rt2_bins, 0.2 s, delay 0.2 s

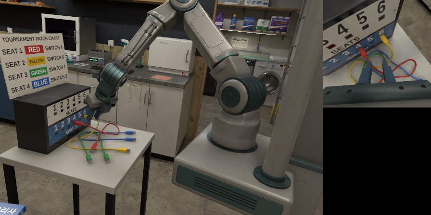R 568 119 93, 53 -10 -84, -22 -98 -2, 24. Base. Camera -46 743 453, 43 -84 -33, -87 -48 10

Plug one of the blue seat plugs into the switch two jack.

0 122 120 126 129 128 79 200 128 128 128
